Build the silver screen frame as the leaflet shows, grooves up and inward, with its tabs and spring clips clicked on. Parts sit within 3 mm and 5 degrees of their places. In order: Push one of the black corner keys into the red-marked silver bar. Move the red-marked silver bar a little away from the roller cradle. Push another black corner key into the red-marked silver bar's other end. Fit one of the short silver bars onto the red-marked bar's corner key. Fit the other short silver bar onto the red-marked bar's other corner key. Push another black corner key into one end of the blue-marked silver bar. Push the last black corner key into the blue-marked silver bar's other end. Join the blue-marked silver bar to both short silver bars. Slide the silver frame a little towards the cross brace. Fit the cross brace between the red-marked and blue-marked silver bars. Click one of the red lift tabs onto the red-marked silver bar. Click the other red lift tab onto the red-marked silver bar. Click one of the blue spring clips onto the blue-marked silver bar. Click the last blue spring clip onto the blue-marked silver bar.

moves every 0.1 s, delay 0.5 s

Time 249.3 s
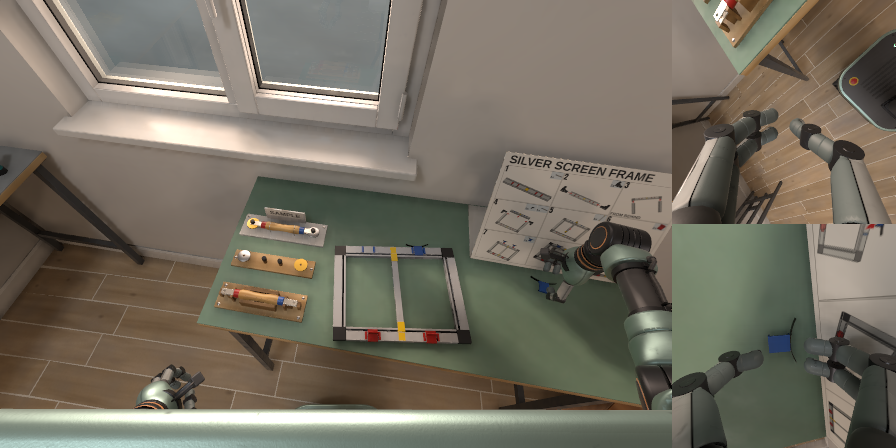C556 R639687333501600509534491594039t500471629i512527630m488528630e610606256 L427670268488591539561538431012t500515646i512486646m488486646e419590171 E500556

hold
hold
hold
hold
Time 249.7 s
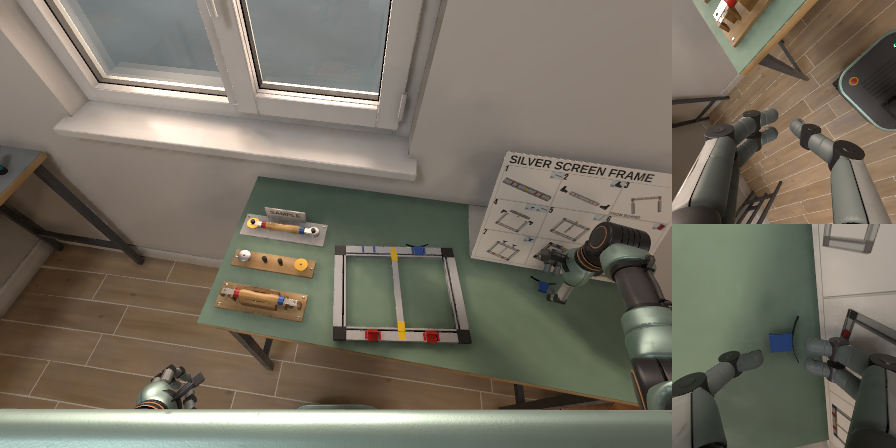C556 R639688333501600508533492594039t500471629i512527630m488528630e609606258 L427670268488591539561538431012t500515646i512486646m488486646e420590172 E500556

hold
R499499500
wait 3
R499503500499501500500
R499508500
R499511500
R499513499
R499511499
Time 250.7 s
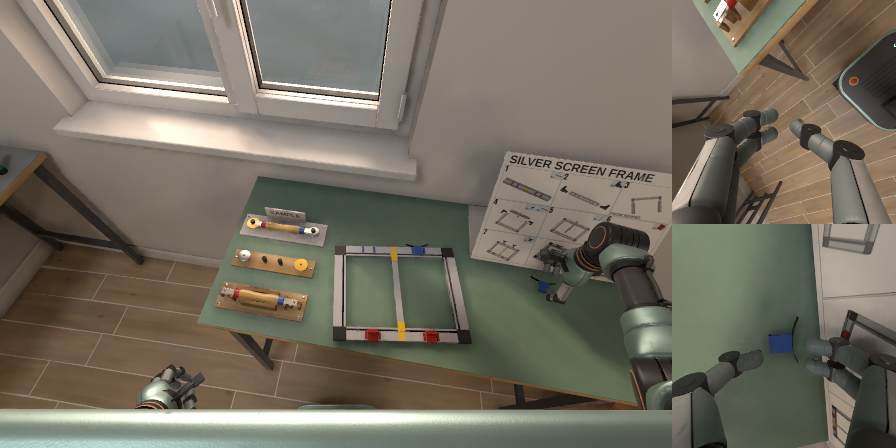C556 R639688333501600508533492594039t500471629i512527630m488528630e609606258 L427670268488591539561538431012t500515646i512486646m488486646e420590172 E500556

R499509499
hold
hold
hold
